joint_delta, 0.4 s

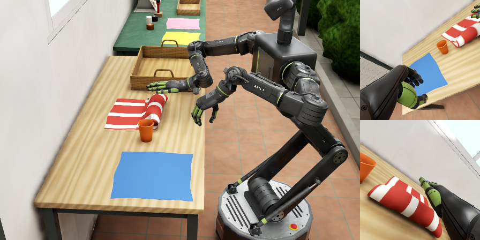R joints 71 38 -91 121 7 -103 100, 517 -168 82, 44 -19 -88, 81 -34 48, 29, tips 57 103 75, 26 141 100, 4 154 102, -18 145 97, -40 123 86. L joints 105 69 -90 122 77 -71 45, 453 244 204, 0 -1 -100, -98 22 0, 30, tips 15 -25 124, 21 -70 126, 4 -70 125, -12 -70 122, -28 -72 109. Torso joints 358. Base. Camera 937 1613 1061, -23 -83 -51, -96 26 1

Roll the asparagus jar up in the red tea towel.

R419476423448360529566499t498500500i500503496m500499501r500500500l500501499 L500500500500500500500499t500500500i500499500m501499500r500501500l500501500 B500500500
